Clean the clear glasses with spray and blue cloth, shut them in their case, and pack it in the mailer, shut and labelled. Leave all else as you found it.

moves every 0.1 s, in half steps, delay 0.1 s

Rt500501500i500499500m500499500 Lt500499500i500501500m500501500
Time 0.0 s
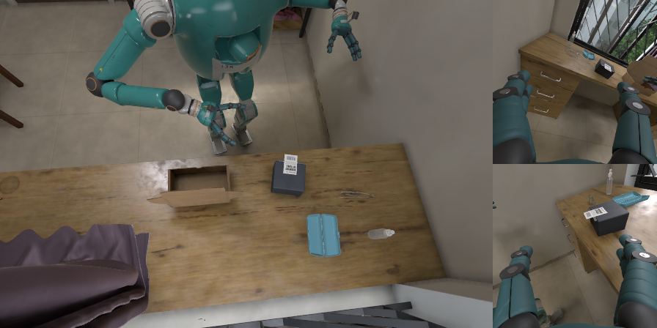C570 R502708363592536482475517405126t500425646i512574647m488574647e377698394 L609700443506522403407465486126t500575645i512426647m488426647e540706531

R500492500t500509500i500491500m500491500 L502504492t500491500i500509500m500509500
R500478500t500512500i500488500m500488500 L505510481t500488500i500512500m500512500
R500476500t500511500i500489500m500489500 L505510481t500489500i500511500m500511500
R500488500t500508499i500490499m500490499 L501506490t500491500i500511500m500511500
Rt500507500i500489500m500489500 Lt500493500i500511500m500511500
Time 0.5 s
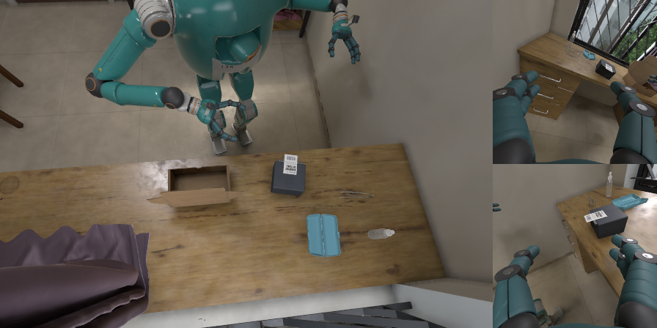C570 R502705363592536482475517405105t500438646i512560647m488560647e378697393 L610701440506522403407465486106t500562646i512439647m488439647e542707530

Rt500506500i500489500m500489500 Lt500494500i500511500m500511500
Rt500506500i500488500m500488500 Lt500494500i500511500m500511500
Rt500507500i500489500m500489500 Lt500494500i500511500m500511500
Rt500507500i500489500m500489500 Lt500493500i500511500m500511500
Rt500508500i500488500m500488500 Lt500492500i500512500m500512500
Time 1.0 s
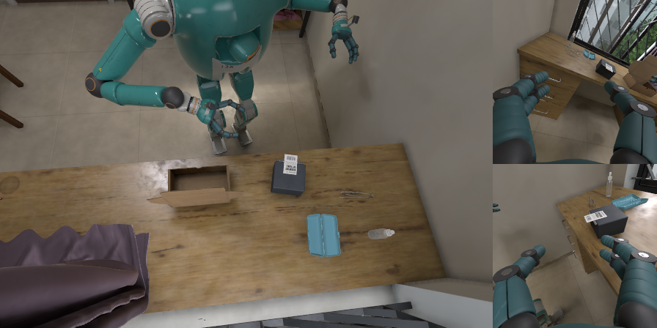C570 R502705363592536482475517405079t500448646i512544647m488544647e378697393 L610701440506522403407465486080t500553646i512456647m488456647e541707530

Rt500509500i500488500m500488500 L501498497498500504500t500491500i500512500m500512500
Rt500509500i500488500m500488500 L502498492496500509500t500491500i500512500m500512500
Rt500509500i500489500m500489500 L503496486493500516500t500491500i500512500m500512500
Rt500509500i500495500m500495500 L502494480490498522500t500491500i500511500m500511500e513502499
Rt500512500i500496500m500496500 L502494476489498528500t500489500i500506500m500506500e515502498
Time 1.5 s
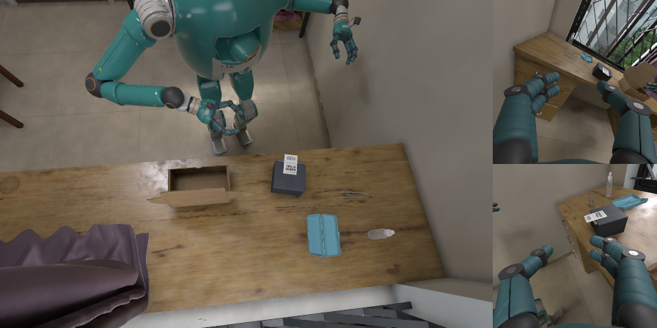C570 R502705363592536482475517405051t500460646i512528647m488528647e378697393 L610700437505517402412454488050t500540646i512473647m488473647e544708529

Rt500512500 L504492472487500536500t500488500i500504500m500504500e521504496
Rt500503499i500495499m500495499 L506492468486500542500t500487500e527504495
Rt500509497i500490497m500490497 L506492464485500549500t500494498i500506498m500506498e530504496
Rt500503499i500498499m500498499 L507492461484502554500t500496500i500501500m500501500e534506494
Rt500510498i500496499m500496499 L506492456484502562500t500498500e534506491
